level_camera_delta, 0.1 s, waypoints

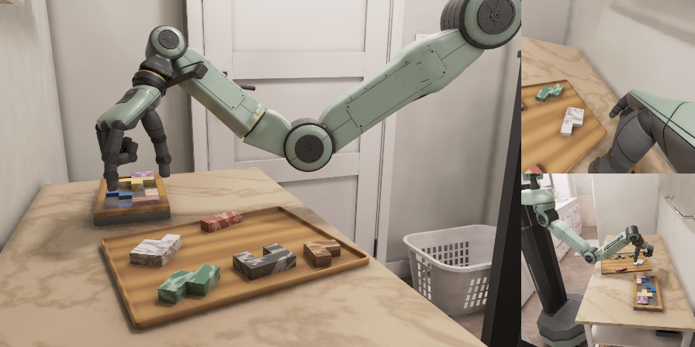R -220 197 743, 11 99 -10, -60 -2 -80, 64, tips 19 -1 148, 19 113 150, 7 53 89, -13 48 80. Base. Camera 316, 0 25 97, 100 1 0

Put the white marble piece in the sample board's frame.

R515507468492482486499t500500500i500500500m500500500r500500500 B501500500
